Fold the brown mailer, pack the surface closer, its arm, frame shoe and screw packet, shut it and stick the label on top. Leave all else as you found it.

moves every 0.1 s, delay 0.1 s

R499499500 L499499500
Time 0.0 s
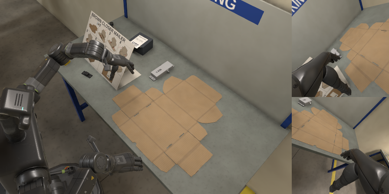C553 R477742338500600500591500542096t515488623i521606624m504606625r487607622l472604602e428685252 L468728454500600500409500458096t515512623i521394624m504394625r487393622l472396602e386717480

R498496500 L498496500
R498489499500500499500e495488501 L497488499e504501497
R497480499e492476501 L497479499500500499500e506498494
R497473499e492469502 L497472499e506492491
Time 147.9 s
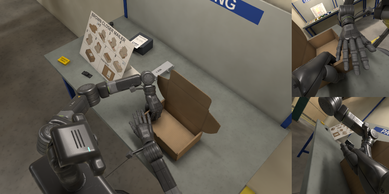C553 R492776398490588546475453585031t555604574i527644597m505655600r482647594l458625583e538763288 L503773417478596484440500580011t514468626i521441627m505442626r487441621l472441609e429734425

Rm499495506r499483517l509489511 Lt501512498i500489499m500487500r500490500l500489500
Rm499494507r499483517l509489511 Lt500514499i500487499m500485500r500485500l500489501
Rm499493508r499482517l509489511 Lt500509500m500491501r500490500l500489500
Lt500503500m500496500r500495500
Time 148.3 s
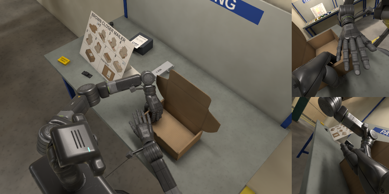C553 R491775398490588547475453584030t555604574i527644597m505655601r483646597l459623585e538763288 L503773417478596484440500580037t515480624i521429625m505427625r487427621l472429610e429734425

Rm499493507
Rm499494506l509490510 Ll501498500
Rm499493507
Rm499495505
Rm499494506r499485514l509491509
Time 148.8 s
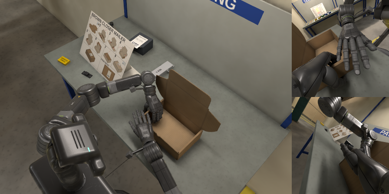C553 R491775398490588547475452584029t555604574i527644597m505653603r483644599l459622586e538763288 L503773417478596484440500580040t515481624i521426625m504425625r487425621l473423609e429734425

Rm499494505l509491508
Rm499495504r498486513
R500518496m499496503l510492508
R500503496m499497502
R500489497m499498501
R500478498m499500498
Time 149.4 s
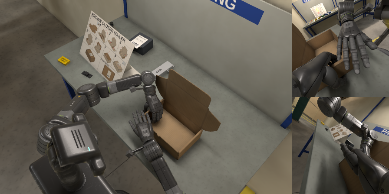C553 R492773397490590542475457587027t555604574i527644597m504648608r483638605l463618591e539761290 L503773417478596483440500580040t515481624i521426625m504425625r487425621l473423609e429734425

R499468498495499501500m500504495r497493506l506494504e512479517
R499461498r498499501l503498501e512477517
R499469498r501510491l494505495
Rr501513488l493507494
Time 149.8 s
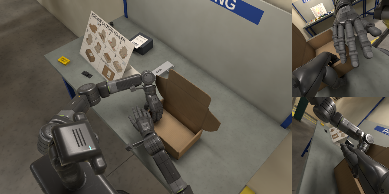C553 R491760397489592538475460588027t555604574i527644597m504649607r481634609l468614594e543754296 L503773417478596483440500580040t515481624i521426625m504425625r487425621l473423609e429734425

Rr501511489l492507493
Rr501505494l496505495
Rl498504496
R504498495l499502498
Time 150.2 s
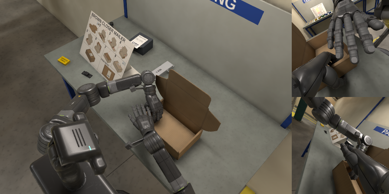C553 R491759397489592538475461588027t555604574i527644597m504649607r482644598l461622586e544753296 L503773417478596483440500580040t515481624i521426625m504425625r487425621l473423609e429734425

R519498481
R534497468
R542497460
R543497459
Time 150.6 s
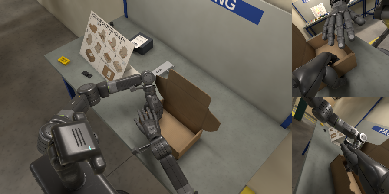C553 R503758386489592538475461588027t555604574i527644597m504649607r483644598l460623585e550751282 L503773417478596483440500580040t515481624i521426625m504425625r487425621l473423609e429734425

R543499461
R543501464
R545504466
R547507468
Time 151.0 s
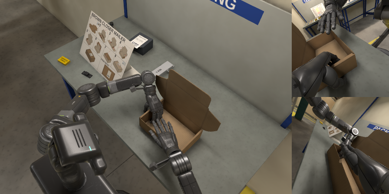C553 R521759371489592538475460588027t555604574i527644597m504649607r483645598l460623585e556743259 L503773417478596483440500580040t515481624i521426625m504425625r487425621l473423609e429734425

R547508469
R545511471
R537522476
R525531483
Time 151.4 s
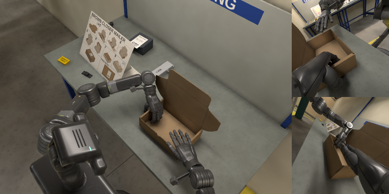C553 R539765359489592538475460588027t555604574i527644597m504649607r483645598l460623585e555737243 L503773417478596483440500580040t515481624i521426625m504425625r487425621l473423609e429734425

R512527491
R503518497
R499513500
R498513500
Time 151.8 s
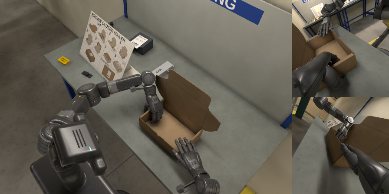C553 R543773357489591539475459588028t555604574i527644597m504650606r483645598l460624583e553740240 L503773417478596484440500580040t515481624i521426625m504425625r487425621l473423609e429734425

R499516499m500503496
R499518499m500502497
Rm500501498l501497504
R498515498l501496505
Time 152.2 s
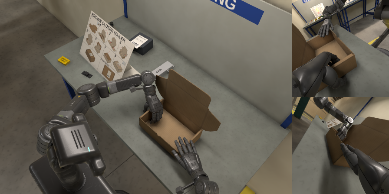C553 R543775357490590542475457587031t555604574i527644596m504656599r483646596l459626581e552741240 L503773417478596484440500580040t515481624i521426625m504425625r487425621l473423609e429734425

hold
Rm501498501l501495506
Rm501497502r500498502l501495507
Ri500499501m501497502r499498503l501494507
Rm500497502l501494508
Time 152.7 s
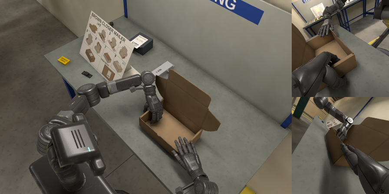C553 R543775357490590543475456586031t555604574i527645596m504656599r483646596l459626581e552741240 L503773417478596484440500580040t515481624i521426625m504425625r487425621l473423609e429734425

R499502498m500497501 L500488501
R499483498i500499500m500498501r500497504l502493508 L500469501
R500466498494500501500m501499498e510481503 L501455500
R502455496495503500500m500501500l502495505 L500451499
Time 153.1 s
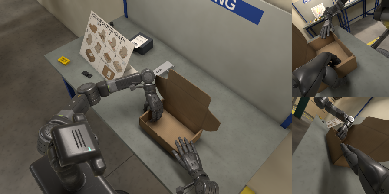C553 R543771357489591539475459588029t555604574i527643597m504653601r482644598l460620588e554737240 L503765417478596484440500580040t515481624i521426625m504425625r487425621l473423609e430730426

R505453490494506499500m500500502r500500499l500502498 L495453496e500479506
R508455485493509499500r500501498l499504496 L490455491
R510457483492511499500i500500501 L482463484
R512457483492512499500m500499500l499502497 L475472476
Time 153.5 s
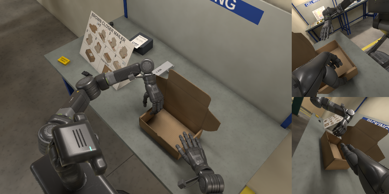C553 R546753352494594532484467593029t555604574i527643596m505654602r482644598l460622587e557727238 L501746415478596484440500580040t515481624i521426625m504425625r487425621l473423609e427723429

R512457483492512499500m500500499 L477483479
R511458483492512499500m500500499 L488492489
R508469487494509499500
R505484494i500500499m500500501
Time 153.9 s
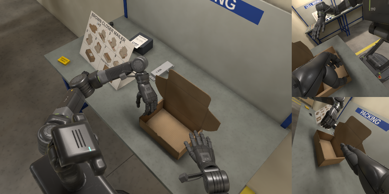C553 R551736345500597522500478597029t555604574i527643597m505654601r482645597l460623585e559719237 L494740409478596484440500580040t515481624i521426625m504425625r487425621l473423609e422723430

hold
hold
R498500500500500500500i500501500
Rm500500499
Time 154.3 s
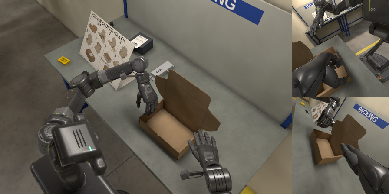C553 R552734344500598521502479598029t555604574i527643596m505654602r482645597l460623585e559719238 L494740409478596483440500580040t515481624i521426625m504425625r487425621l473423609e422723430

hold
Rm500500499
hold
L499500500
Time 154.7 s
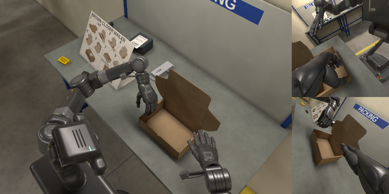C553 R552734344500598521502479598030t555604574i527644597m505653601r482645597l460623585e559719238 L494740409478596483440500580040t515481624i521426625m504425625r487425621l473423609e422723430

R498499500
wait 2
L499499500
Rt505497501i499498502m500499501
Rt520478513i498489511m500492508r501497503l501500501
Rt521449532i496478520m499479517r502489511l502497504
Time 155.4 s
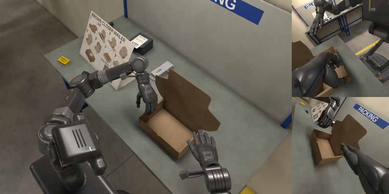C553 R552734344500598521502479598030t558602575i526642598m505653602r482645597l460623585e559719238 L494741409478596483440500580040t515481624i521426625m504425625r487425621l473423609e422723430

Rt497422544i496470522m499468518r504477518l505493508
Rt452409539i497478515m499466515r504474518l509487513
Rt445432521i498482509m500476508r503480511l510484514
Rt456460504m500485504r502483507l507489509
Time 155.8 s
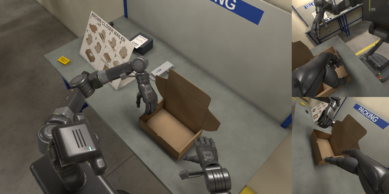C553 R552734344500598521502479598084t548515625i522613621m504617623r486620616l467614595e559719238 L494740409478596483440500580040t515481624i521426625m504425625r487425621l473423609e422723430

Rt481482497l503494504
Rt491493498l501498501
L503500487501500496500
Rl501499501 L509502467502499491500
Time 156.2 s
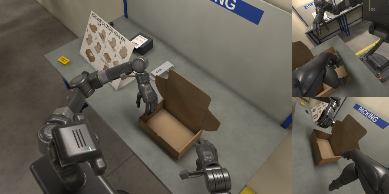C553 R552734344500598521502479598096t517488623i521606624m504607625r488607621l472604602e559719238 L494741408479596484440500580040t515481624i521426625m504425625r487425621l473423609e422723430

Rl500501500 L513504453502499487500e495510498
L514504448502499486500
L514504448502499486500
L514504448502499485500
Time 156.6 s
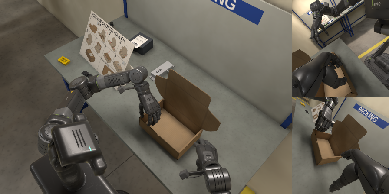C553 R552734344500598521502479598096t516488623i521606624m504606625r488607621l472605602e559719238 L501742390496599487440508580040t515481624i521426625m504425625r487425621l473423609e422728429

L511503461502499488500
L504501481
hold
L499499501
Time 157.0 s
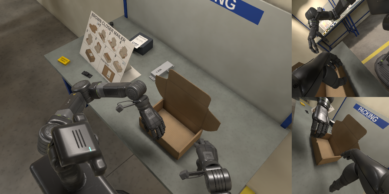C553 R552734344500598521502479598096t516488623i521606624m504606625r488607621l472605602e559719238 L505744377508599489441513579040t515481624i521426625m504425625r487425621l473423609e423731428

hold
hold
hold
B500502500
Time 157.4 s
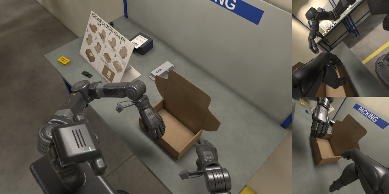C553 R552734344500598521502479598096t516488623i521606624m504606625r488607621l472605602e559719238 L505744377508599489441514579040t515481624i521426625m504425625r487425621l473423609e423731428

B500506499
B500513498
B501520496
B501527495
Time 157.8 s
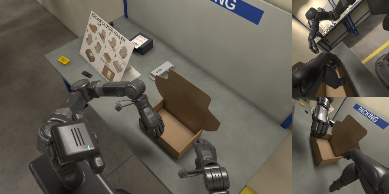C553 R549734347500598521502479598096t515488623i521606624m504606625r488607621l472605602e556719241 L502744380508599489441514580040t515481624i521426625m504425625r487425621l473423609e420731432

B501533495
B501539494
B501544493
B501549492
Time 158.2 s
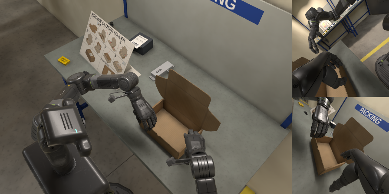C553 R539734358501598521504479598096t515488623i521606624m504606625r488607621l472605602e544719252 L493744392508599489443514581040t515481624i521426625m504425625r487425621l473423609e412731445

B501554491
B502557490
B502562490
B502564489
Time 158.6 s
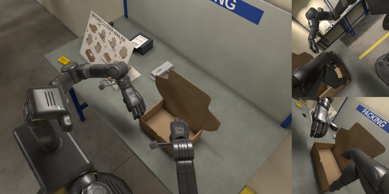C553 R525734375502598521507479598096t515488623i521606624m504606625r488607621l472605602e527719268 L480744410508599489445514582040t515481624i521426625m504425625r487425621l473423609e400731465

B502568489
B502569489
B502570488
B502570488
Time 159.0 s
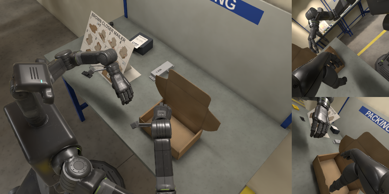C553 R508734395502598521510479597096t515488623i521606624m504606625r488607621l472605602e506719289 L464744432507599488448514584040t515481624i521426625m504425625r487425621l473423609e387731490

B502571488
B502571488
B502569489
B502567489
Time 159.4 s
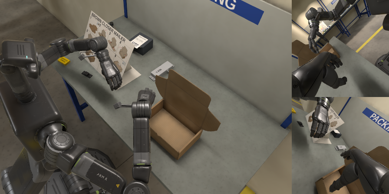C553 R492734417503598521514479597096t515488623i521606624m504606625r488607621l472605602e486719310 L449744455507599488451514586040t515481624i521426625m504425625r487425621l473423609e374731515

B502564489
L500499498 B502562490
B501559491
B501554491
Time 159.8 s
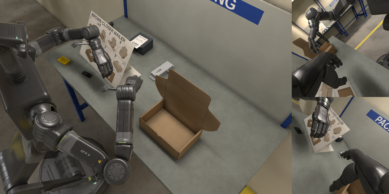C553 R478734436504598521517479596096t515488623i521606624m504606625r488607621l472605602e469719330 L436744476507599488454514587040t515481624i521426625m504425625r487425621l473423609e363731538

B501550491
B502545492
B501539494
B501533495
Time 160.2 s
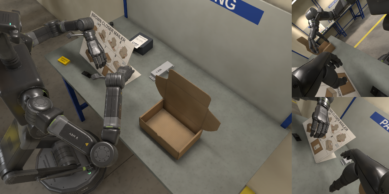C553 R468734451504598520519479596096t515488623i521606624m504606625r488607621l472605602e457719344 L428744492507599487456514589040t515481624i521426625m504425625r487425621l473423609e356731555

B501527496
B500520496
B500514497
B500507499
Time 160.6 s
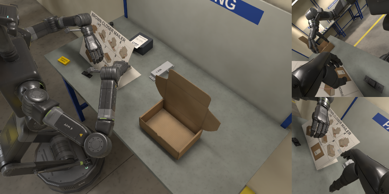C553 R463734458504598520520479596096t516488623i521606624m504606625r488607621l472605602e451719351 L424744499506599487457514589040t515481624i521426625m504425625r487425621l473423609e353731564

hold
hold
hold
hold
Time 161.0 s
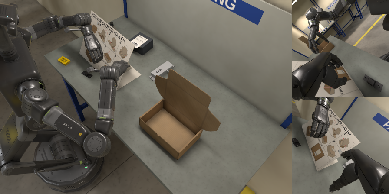C553 R464734457504598521520479596096t515488623i521606624m504606625r488607621l472605602e451719352 L424744499506599488457514589040t515481624i521426625m504425625r487425621l473423609e353731564

hold
hold
Lt500503501i500495501m500505498r500501500
Lt500513502i498485502m500517487r501513495l501507499
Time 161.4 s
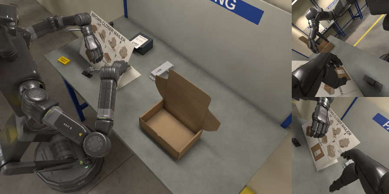C553 R464734458504598521520479596096t515488623i521606624m504606625r488607621l472605602e451719352 L424744499506599488457514589041t515481624i521425626m504426625r487425621l473423609e353731564

Lt500523500i496477500m501530467r502532475l503523491
Lt500526498i495476497m501525458r502534455l506538470
Lt500520497i496483496m502513465r502519457l505530457
Li498491498m501502485r501505473l502513464
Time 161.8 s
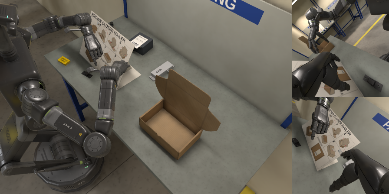C553 R464734458504598521520479596096t515488623i521606624m504606625r488607621l472605602e451719352 L424744499506599488457514589067t515509624i516397624m506456582r490461579l478460581e353731564

Lm501501494l500501479
Lm500500496l500500495
Lt500499500i500503501r500499495l501500496
L498489510500495500500t500494502i500512502r500499496
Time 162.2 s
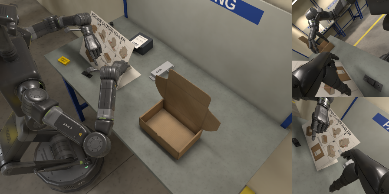C553 R464734458504598521520479596096t515488623i521606624m504606625r488607621l472605602e451719352 L424744499506599488457514589072t515512623i515395624m506457575r490460569l478462562e353731564

L497473525500488501500t500489502i500517499
L496462536501484502500t500486501i500515496
L496459539501482502500t500488499i500511489
L497458539501482502500t500491494i501511484
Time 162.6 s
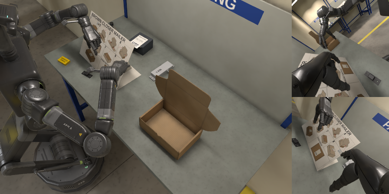C553 R463734458504598521520479596096t515488623i521606624m504606625r488607621l472605602e451719352 L423731512507599490439512579047t515498625i515415620m506457574r490460566l479461560e347723568

L497458539501482502500t500491489i501510488
L497458539501481502500t501489484i501510493
L496459538501481501500t501490487i500503499
L497459538501482501500t501489492i501504499
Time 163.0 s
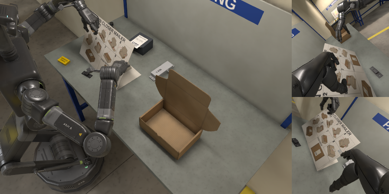C553 R464734458504598521520479596096t515488623i521606624m504606625r488607621l472605602e451719352 L422714528506599492420510560028t516485609i516427608m506457574r490460566l479461560e343713571

L497460540501482502500t499495500i501507498m500500499r500500499l500500499
L499463541501481502500t499501499i500502500m500500501r500500499l500499500
L500467542501481502500t500498499m500500501r500500499l500500501
L502473545501480502500t501493496i501505498m500500499r500500499l500500499e498479500
